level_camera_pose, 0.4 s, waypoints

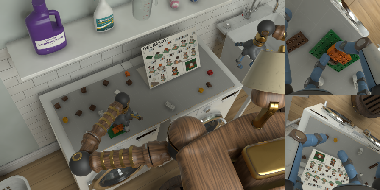R 654 1290 1089, 0 100 0, -97 0 -25, 44, tips 0 -32 179, 146 0 158, 0 32 179, -146 0 158. L -38 1623 863, 0 100 0, 47 0 -88, 25, tips 0 23 178, 116 0 177, 0 -22 178, -116 0 177. Base. Camera 1674, 4 83 56, 100 -5 0
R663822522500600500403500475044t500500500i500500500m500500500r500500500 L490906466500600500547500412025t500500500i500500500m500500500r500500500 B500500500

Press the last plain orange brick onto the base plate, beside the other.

R664823522500600500403500475043i501500499r499500499 L489907466502600497548496412011t500478487m500531480
